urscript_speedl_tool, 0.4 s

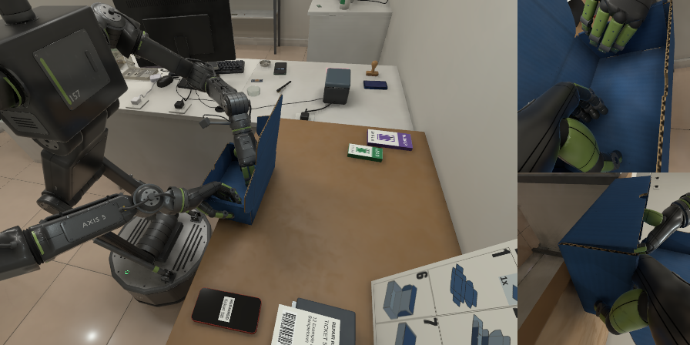R -105 570 402, 74 63 -24, 31 0 95, 4, tips 16 42 121, 20 61 124, 4 61 124, -12 62 121, -28 60 109. L -74 592 560, -3 100 -1, -34 0 94, 54, tips 15 -11 124, 21 -80 125, 3 -81 124, -13 -83 122, -27 -85 109. Base. Camera 609, -4 72 69, 100 6 0

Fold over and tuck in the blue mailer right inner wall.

speedl(in_tool([0.020, 0.001, 0.013, 0.00, 0.00, 0.00]), a=5) # right
rq_move(254) # right
set_thumb([-0.001, -0.003, 0.004]) # right
set_index([0.001, -0.009, -0.005]) # right
set_middle([0.000, 0.000, 0.000]) # right
set_ring([0.000, 0.000, 0.000]) # right
set_little([0.000, 0.000, 0.000]) # right
speedl(in_tool([0.001, 0.001, -0.001, 0.00, 0.00, 0.00]), a=5) # left
rq_move(111) # left
set_thumb([0.000, 0.000, 0.000]) # left
set_index([0.000, 0.000, 0.000]) # left
set_middle([0.000, 0.000, 0.000]) # left
set_ring([0.000, 0.000, 0.000]) # left
set_little([0.000, 0.000, 0.000]) # left
set_base([0.000, 0.000, 0.000])
